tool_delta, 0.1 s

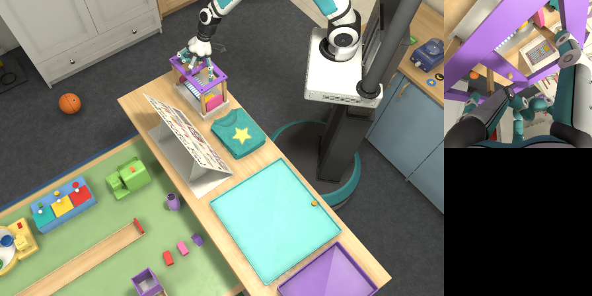R -165 1288 1116, -35 90 -26, -72 -44 -54, 39, tips 0 28 100, 92 -30 143, 16 22 108, -16 22 108, -88 -27 145. Base. Camera 1518, -3 87 48, 100 3 0

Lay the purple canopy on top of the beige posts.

R499498505502500502499t500500499i510498495m500500500r500499501l490499495 B500500500
